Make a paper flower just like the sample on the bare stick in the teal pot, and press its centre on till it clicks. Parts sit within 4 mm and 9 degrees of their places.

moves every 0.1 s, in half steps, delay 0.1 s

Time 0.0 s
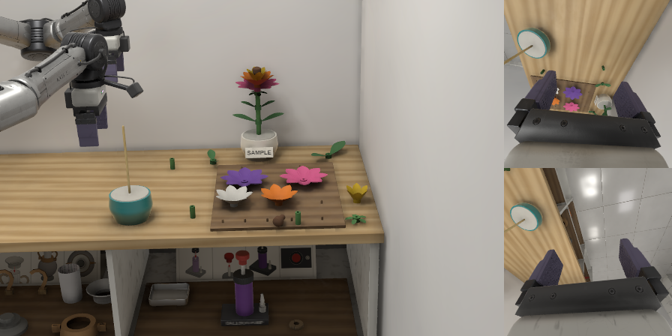C523 R412653656500600500501500400094e375617584 L401655774500600500499500600094e341641820

hold
R500496500 L500496500
R500486500e500486500 L500488500e500488500
R500474500e500474500 L500474500e500472500
R500462500e500462500 L500462500e500462500
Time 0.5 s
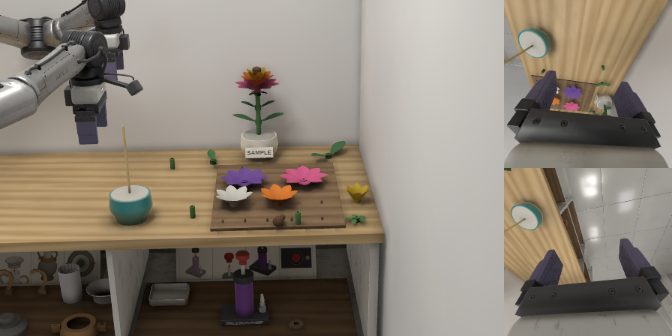C523 R411651656500600500501500400094e375616584 L401653774500600500499500600094e341640820

R500454500e500458500 L500454500e502458501
R500450500e502454501 L500450500e504456499
R500454500e500458500 L500454500e502458499
R500460500e500460500 L500458500e500458500
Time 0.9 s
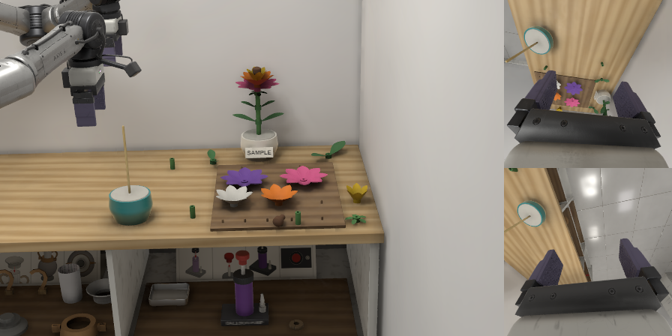C523 R412641656500600500501500400094e375607584 L401643774500600500499500600094e341631820

R500460500e500458500 L500460500e500458500
R500458500e500458500 L500460500e500458500
R500458500e500458500 L500458500e500458500
R500458500e500458500 L500458500e500458500
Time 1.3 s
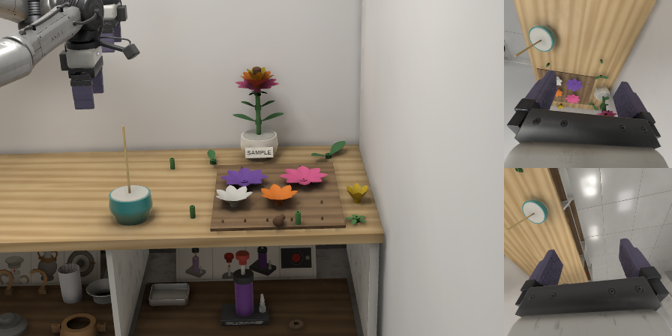C523 R411632656500600500501500400094e375598584 L401634774500600500499500600094e342622820

R500460500e500460500 L500458500e500460500
R500460500e500460500 L500460500e500460500
R500464500e500462500 L500462500e498460499
R500458500e500458500 L500458500e500458500
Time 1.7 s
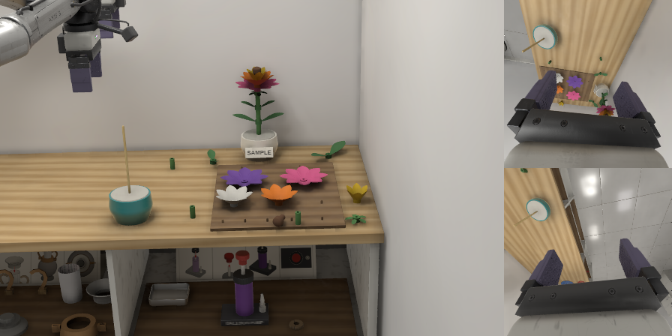C523 R411623656500600500501500400094e375589584 L401625774500600500499500600094e342613820

R500458500e500458500 L500460500e500458500
R502460501e500460500 L500462500e498460499
R500470500e498462499 L500470500e496462501
R500482500e498474499 L500480500e496472501
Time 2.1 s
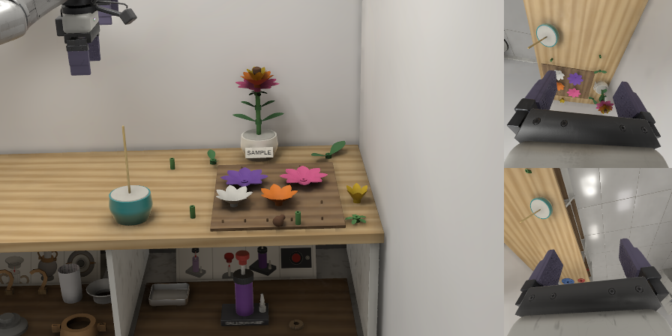C523 R412614656500600500501500400094e375580584 L401616774500600500499500600094e341604819

hold
hold
R500498500
hold
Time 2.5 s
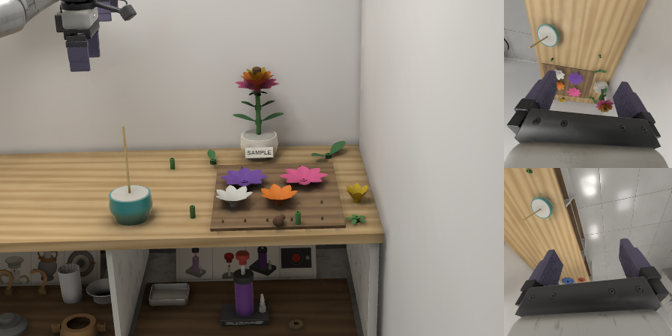C523 R412613656500600500501500400094e375577584 L401615774500600500499500600094e341601820

hold
B501500499
B505500494
B511500485
B518500475
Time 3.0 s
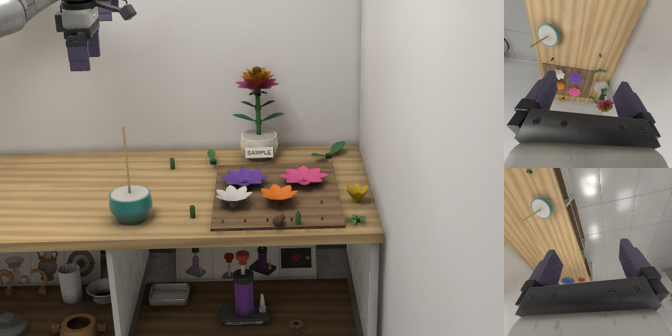C523 R412613656500600500500500400094e375577584 L402615774500600500500500600094e342601819

B526501465
B534502456
B540503448
B546505442
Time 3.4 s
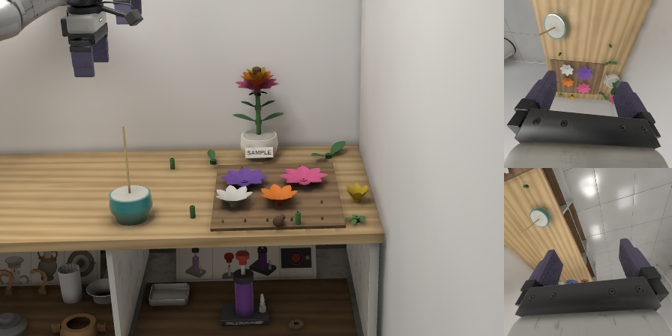C523 R418613644500600500490500400094e374577576 L420615762500600500510500600094e365601813

B551508435
B556511430
B560515425
B563519421
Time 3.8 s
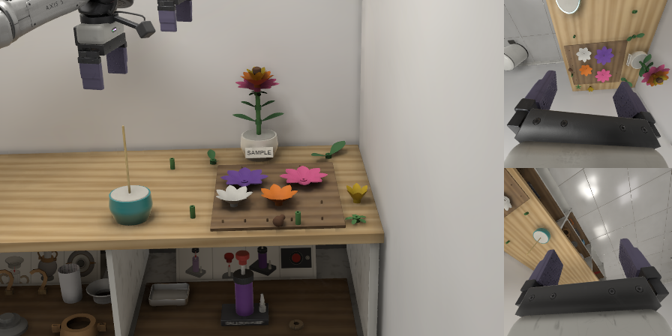C523 R429613622500600500472500404094e373577563 L453615737500600500528500596094e409601798

B563523419
B562528418
B560531419
B557534420
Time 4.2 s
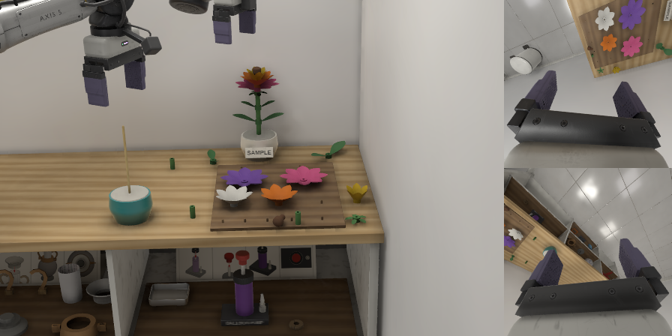C523 R438613597500600500449500414094e370577554 L490615704500600500550500586094e461601773

B552536423
B547537427
B541536432
B536534437
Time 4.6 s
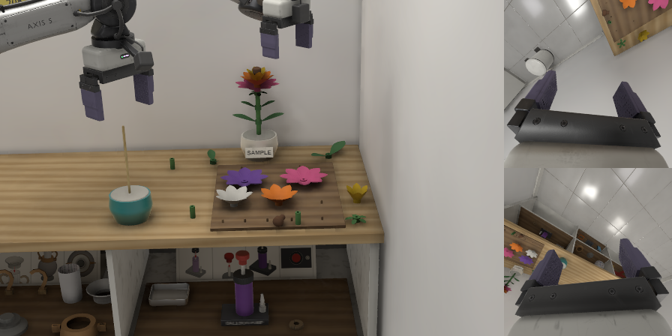C523 R442613579500600500431500428094e365577553 L516615671500600500569500572094e505601745

B529532444
B523529452
B519523460
B514518469
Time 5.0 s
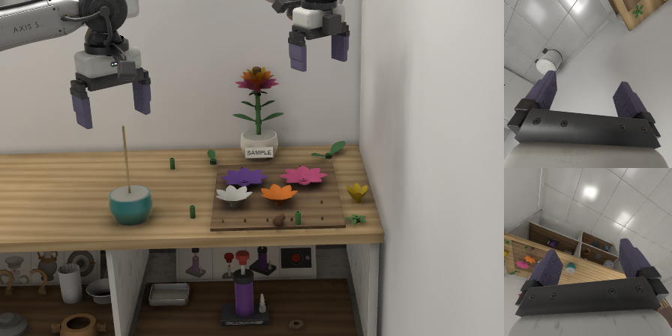C523 R441613569500600500419500441094e361577557 L530615647500600500580500559094e532601722

B508513478
B504507488
hold
hold
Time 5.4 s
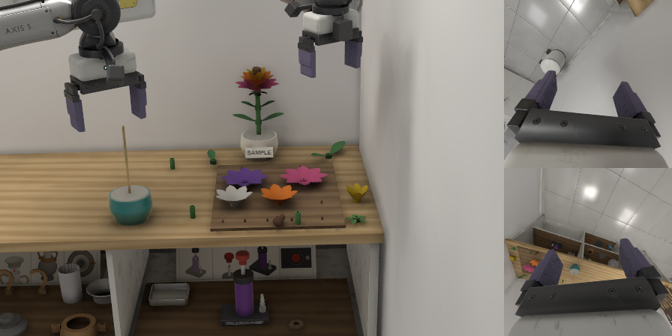C523 R440613566500600500415500447094e359577559 L534615638500600500584500554094e541601712

hold
hold
hold
L491510510504502501460e503492511
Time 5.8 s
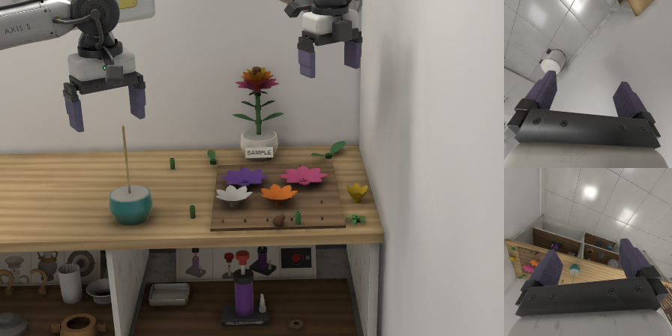C523 R439613566500600500416500447094e359577559 L534615638500600500584500554094e541601712

L480524522507502504460e508482525
L463544538511504507460e512472540
L449562551514506510500e513468547
L441570561517506513500e509470544
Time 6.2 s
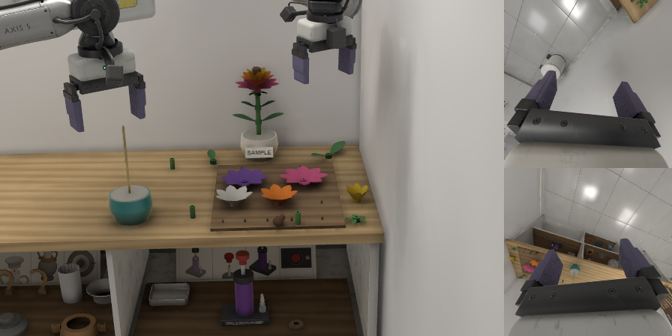C523 R439613566500600500415500447094e359577559 L530620642498600505585499552094e542597717

L438572562519506513460e501490537
L438574564520506511460
L438574564520506511464
L438574564520508511500
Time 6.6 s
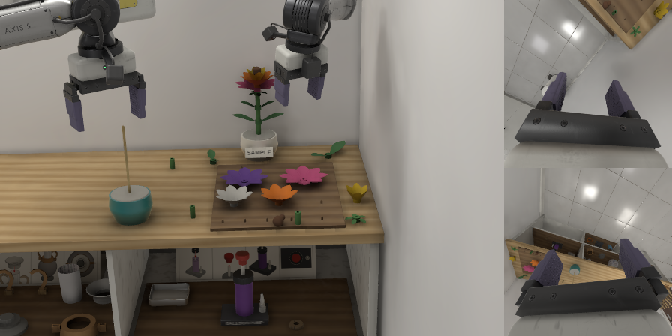C523 R440613566500600500415500447094e359577559 L517636655490598519588500548061e542595725

L438572562520508511500
L438572562520506511500
L440572563520506509500
L440572563520508509500
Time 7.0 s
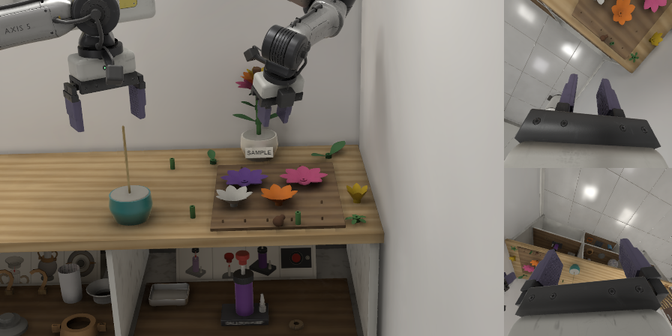C523 R439613566500600500415500447094e359577559 L503651669484593534590500543034e539601730

L438572562520508509500
L438572562520506509500
L440570563520506509500
L442570563521506507500
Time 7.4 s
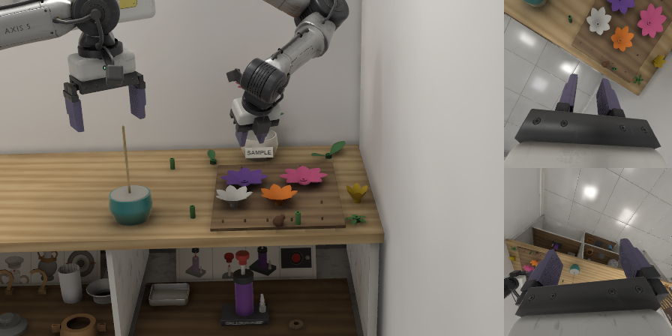C523 R439613566500600500415500447094e359577559 L490667683480585548592500539034e534609732

L440572563521508507500
L438572562521508507500
L440570563521506507500
L442570563521506507500
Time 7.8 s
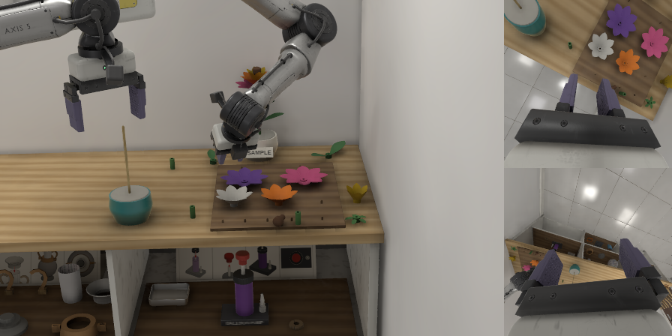C523 R439613566500600500415500447094e359577559 L477683697478575562594500533034e527619733

L443570561519506507500
L441570561519506507500
L441570561521508506500
L443568560521508506500
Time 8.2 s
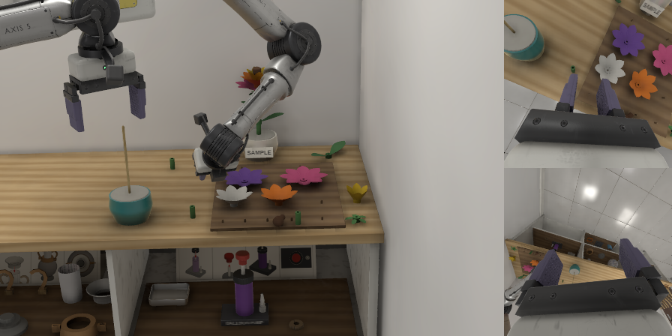C523 R439613566500600500415500447094e359577559 L465698710477563574596500529034e517629734

L447562554517506505500e452540487
L460548543514504504500
L474530526508502502500
L489514512504502501500
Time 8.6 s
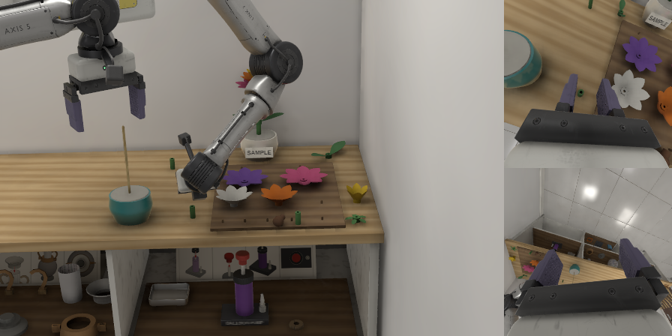C523 R439613566500600500415500447094e359577559 L454711722479552583597500525034e507637732

hold
hold
hold
L500500500
hold
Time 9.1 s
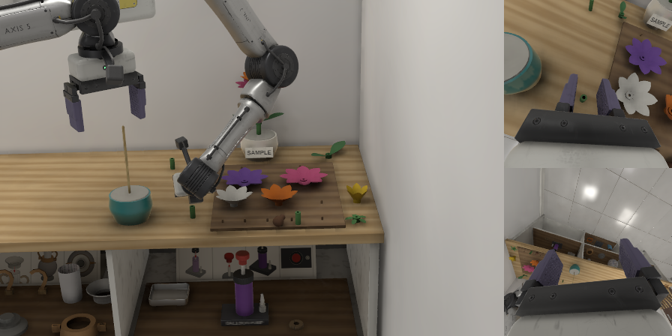C523 R439613566500600500415500447094e359577559 L452713723480550584597500524034e505639731

hold
L500502500500494500500
L500504500500490500500
L500508500500482500500
L498512499500476500500
L498518499500474500500
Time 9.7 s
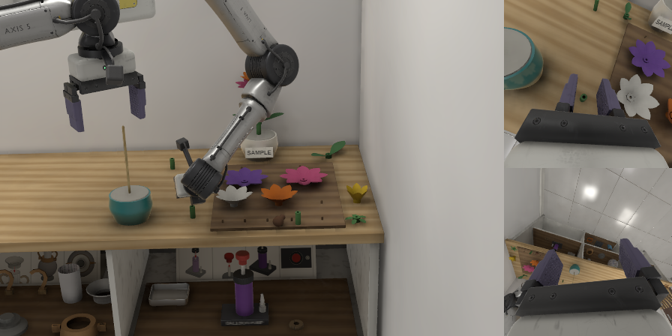C523 R439613566500600500415500447094e359577559 L452714723473550582595500531034e505638733

L499524498500476500500
L501536498499486502500
L500542500
L498538499
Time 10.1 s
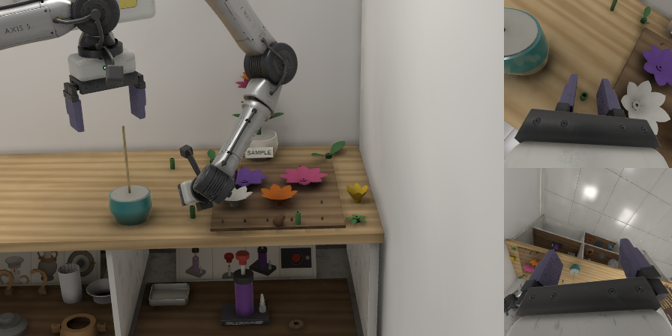C523 R440613566500600500415500447094e359577559 L452719723460550577589500546034e504638734

L500526500
L500512500
hold
hold
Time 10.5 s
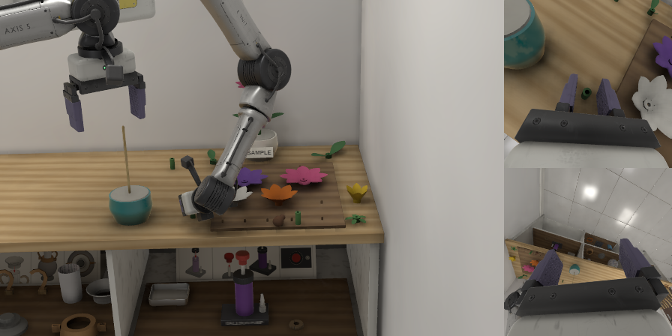C523 R439613566500600500415500447094e359577559 L452725723460550577589501546034e500641732

L500500500501498498466
hold
L500500500500500500500
hold
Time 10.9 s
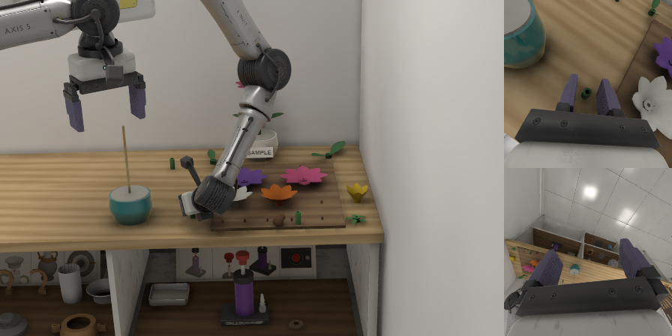C523 R439613566500600500415500447094e359577559 L452725723460550577589500546029e500641732

hold
hold
hold
hold
L500492500
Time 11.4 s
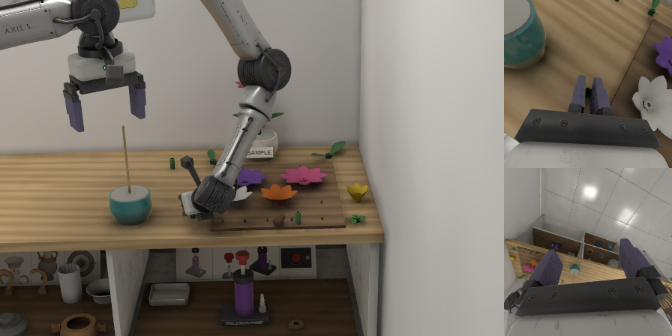C523 R439613566500600500415500447094e359577559 L452725723460550577589500546012e500641732

L500478500
L500454500
L496426501
L485408502500498500500
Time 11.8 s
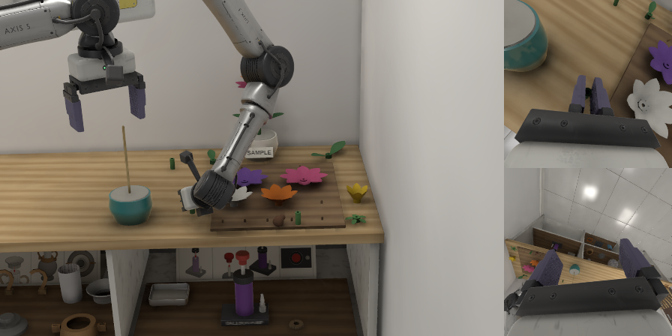C523 R439613566500600500415500447094e359577559 L452720723460550577589500546012e503639734

L472402503500496500500
L464400503502494501500
L460398502502494501500
L461398500501494502500e520478518
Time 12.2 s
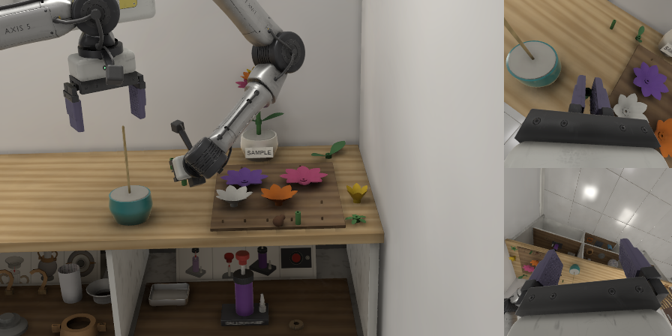C523 R439613566500600500415500447094e359577559 L447700723459551575588500548012e510632742

L460398502501494502500
L462398503502492501500
L458398501502492501500
L452408502502492501500
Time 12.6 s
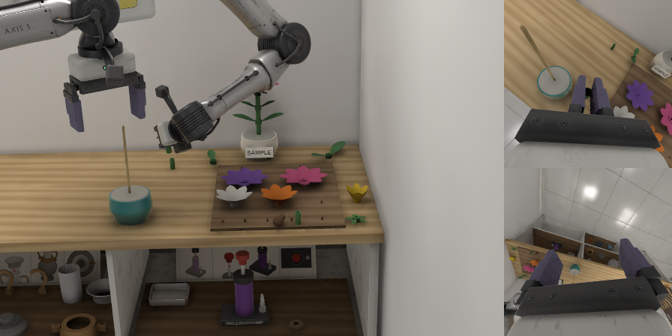C523 R439613566500600500415500447094e359577559 L439678723455551573585500552012e513628745

L441420503502492501500
L439444505501492502500
L449474505499494502500
L466492504500496500500
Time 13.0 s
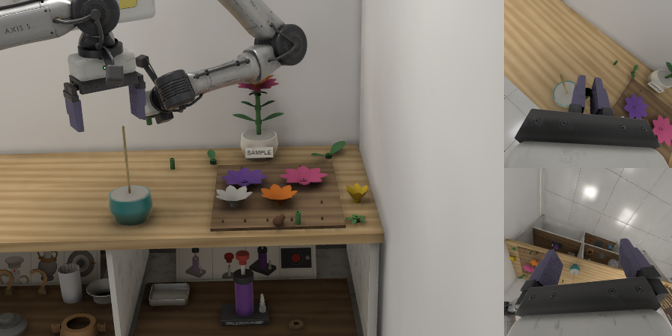C523 R439613566500600500415500447094e359577559 L427661724451550571582500557012e510630747

hold
hold
hold
hold
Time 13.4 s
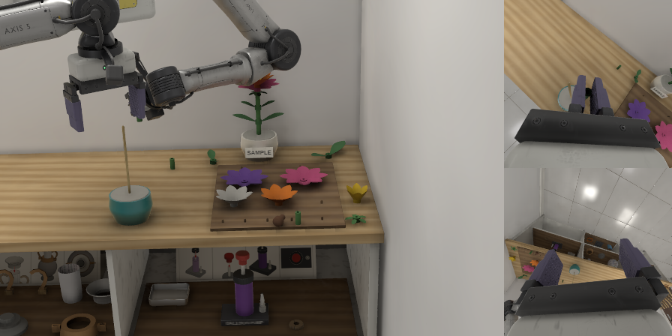C523 R439613566500600500415500447094e359577559 L423660725450550570581500559012e507632747

hold
L490502499
L480502499
L465502499
L457502499
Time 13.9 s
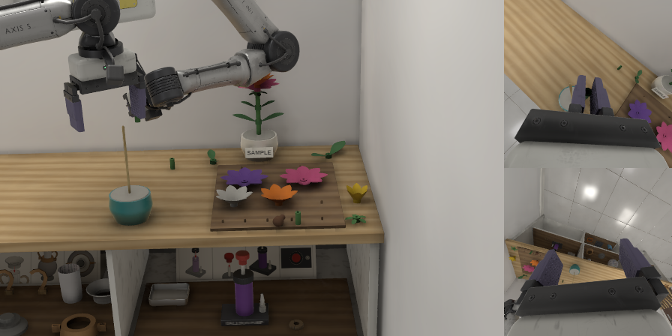C523 R439613566500600500415500447094e359577559 L421661725450550570581500559012e505633746

L461502500
L473500499
L487500501
hold
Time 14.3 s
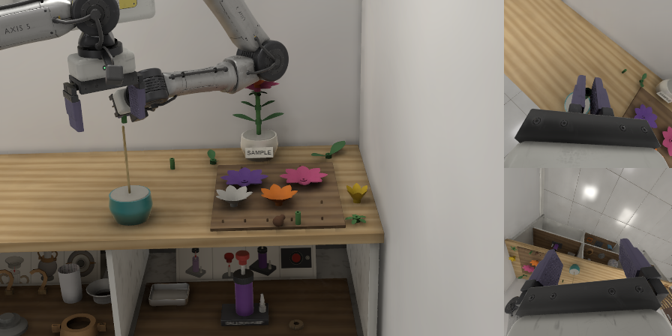C523 R439613566500600500415500447094e359577559 L413661724450550570581500559012e499638745

hold
hold
hold
L500506500
L502514501
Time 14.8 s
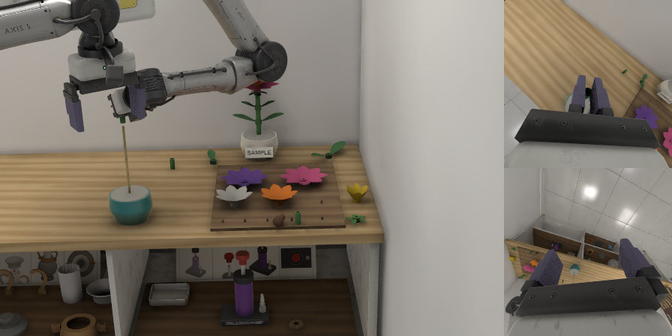C523 R439613566500600500415500447094e359577559 L413661725450550570581500559012e498638745

L500516500499500502500
L500516500
L500526500
L502542501
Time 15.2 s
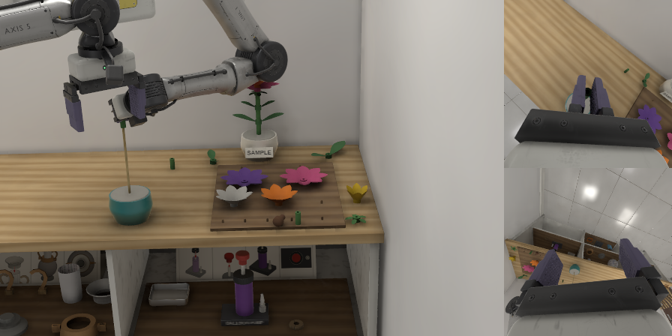C523 R439613566500600500415500447094e359577559 L413665724449550570581501559012e499638745

L500564500
L500580500
L500588500
L500588500
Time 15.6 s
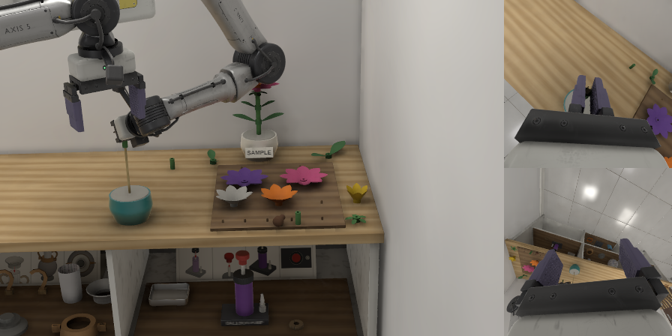C523 R439613566500600500415500447094e359577559 L413679724449550570581501559012e497639744

L500588500
L500588500
L500582500
L500570500
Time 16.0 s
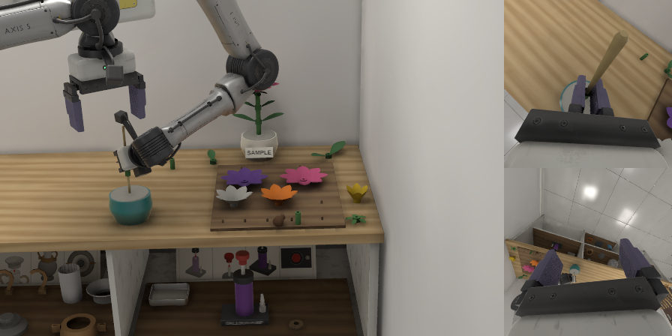C523 R439613566500600500415500447094e359577559 L413696724449550570581500559012e493642742

L500550500
L500530500
hold
L500502500
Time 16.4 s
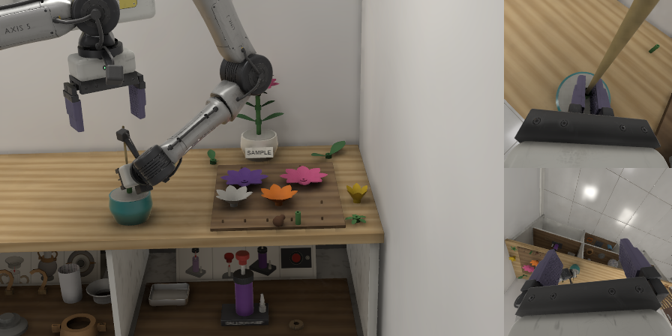C523 R439613566500600500415500447094e359577559 L413708724449550570581500559012e489644739

hold
hold
L500500500500500500524
hold
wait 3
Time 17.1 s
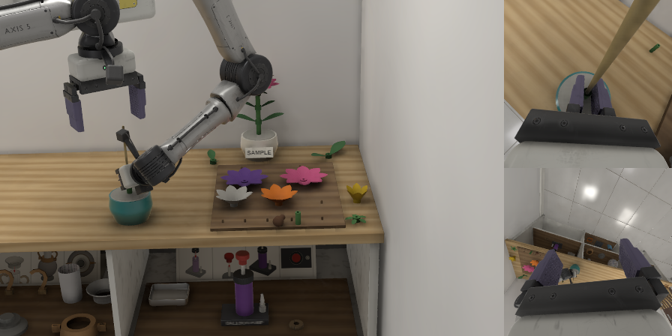C523 R439613566500600500415500447094e359577559 L413708724449550570581501559020e489644739

hold
hold
hold
L506498493
L513496481
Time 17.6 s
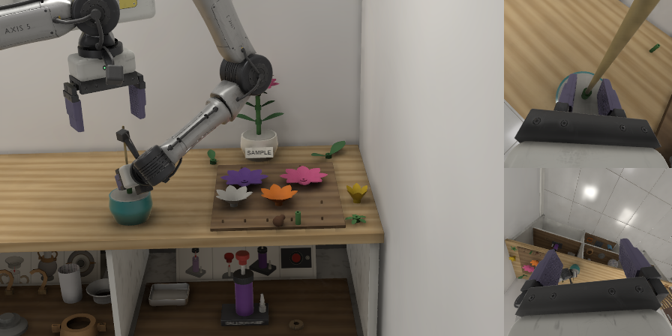C523 R439613566500600500415500447094e359577559 L413708724449550570581501559036e489644739

L533494469500502500500
L558492461498506499500
L576494485499512498500
L585500530497520497500
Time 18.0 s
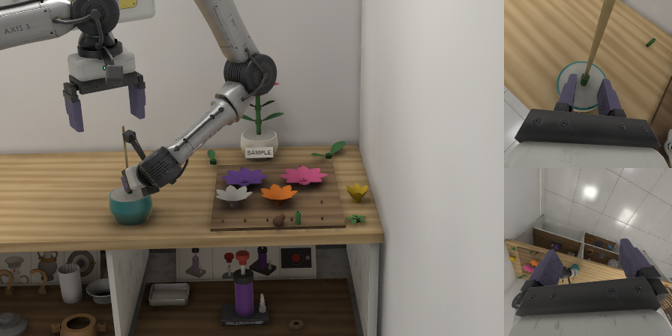C523 R439613566500600500415500447094e359577559 L419707719451551571582501557036e493644736

L584504565496526499500
L586506576496526499500
L587506572495526497500
L587506572495528497500
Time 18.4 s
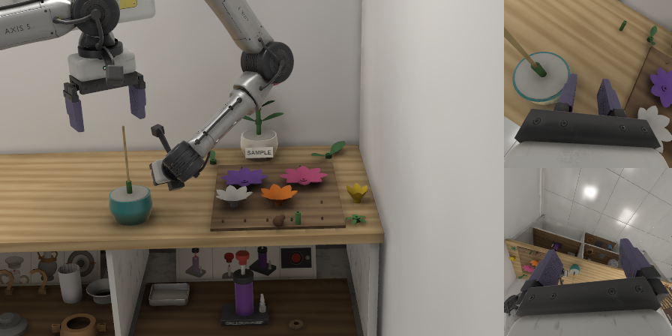C523 R439613566500600500415500447094e359577559 L438707729463553576590501543036e504637741

L585506572496528499500
L585506572496526499500e542458521
L587506572494526498500
L587506572494528498500
